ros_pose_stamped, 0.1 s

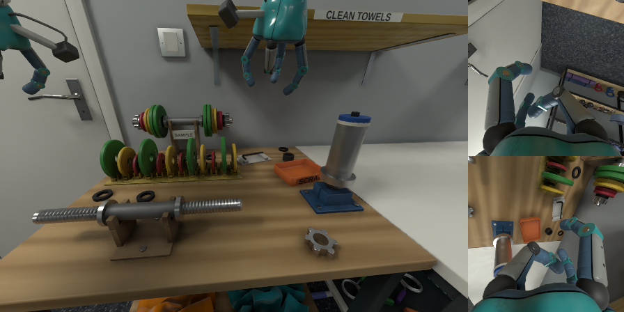R 485 -176 258, 41 -7 -91, 70 -62 36, 2, tips 0 23 85, 37 0 123, 0 38 123, -37 0 123. L 519 279 256, 32 49 -81, -59 -57 -57, 2, tips 0 -23 85, 37 0 123, 0 -38 123, -37 0 123. Base. Head -14 24. Camera 167 -23 253, 89 -22 -40, -25 -97 0
right_pose: {position: {x: 0.4855, y: -0.1765, z: 0.2580}, orientation: {x: 0.883, y: 0.419, z: 0.173, w: 0.122}}
right_gripper: {position: 0.0018}
right_thumb: {thumb_x: 0.0000, thumb_y: 0.0233, thumb_z: 0.0852}
right_index: {index_x: 0.0367, index_y: 0.0000, index_z: 0.1234}
right_middle: {middle_x: 0.0000, middle_y: 0.0385, middle_z: 0.1234}
right_ring: {ring_x: -0.0367, ring_y: 0.0000, ring_z: 0.1234}
left_pose: {position: {x: 0.5195, y: 0.2794, z: 0.2564}, orientation: {x: -0.883, y: 0.355, z: -0.058, w: 0.302}}
left_gripper: {position: 0.0016}
left_thumb: {thumb_x: 0.0000, thumb_y: -0.0232, thumb_z: 0.0848}
left_index: {index_x: 0.0366, index_y: 0.0000, index_z: 0.1230}
left_middle: {middle_x: 0.0000, middle_y: -0.0382, middle_z: 0.1229}
left_ring: {ring_x: -0.0366, ring_y: 0.0000, ring_z: 0.1230}
base: {forward: 0.0000, left: 0.0000, turn_left: 0.000}
head: {pan: -0.248, tilt: 0.415}

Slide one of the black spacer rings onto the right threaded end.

right_pose: {position: {x: 0.4853, y: -0.1764, z: 0.2579}, orientation: {x: 0.883, y: 0.419, z: 0.173, w: 0.122}}
right_gripper: {position: 0.0017}
right_thumb: {thumb_x: 0.0000, thumb_y: 0.0232, thumb_z: 0.0853}
right_index: {index_x: 0.0368, index_y: 0.0000, index_z: 0.1233}
right_middle: {middle_x: 0.0000, middle_y: 0.0385, middle_z: 0.1231}
right_ring: {ring_x: -0.0368, ring_y: 0.0000, ring_z: 0.1233}
left_pose: {position: {x: 0.5329, y: 0.2273, z: 0.2057}, orientation: {x: -0.855, y: 0.424, z: -0.078, w: 0.288}}
left_thumb: {thumb_x: 0.0000, thumb_y: -0.0231, thumb_z: 0.0842}
left_index: {index_x: 0.0373, index_y: 0.0000, index_z: 0.1235}
left_middle: {middle_x: 0.0000, middle_y: -0.0381, middle_z: 0.1228}
left_ring: {ring_x: -0.0373, ring_y: 0.0000, ring_z: 0.1235}
